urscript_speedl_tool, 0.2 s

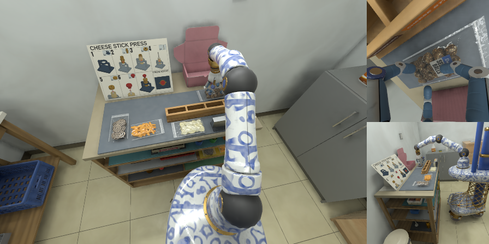R 203 595 657, 21 98 4, -66 11 75, 53, tips 0 -35 136, 30 17 135, -30 17 135. Base. Camera 1438, 0 82 58, 100 0 0

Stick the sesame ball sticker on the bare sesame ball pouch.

speedl(in_tool([-0.005, -0.003, -0.009, 0.00, 0.00, 0.00]), a=5)
rq_move(160)
set_thumb([0.000, 0.000, 0.000])
set_index([0.000, 0.000, 0.000])
set_middle([0.000, 0.000, 0.000])
set_base([0.000, 0.000, 0.00])
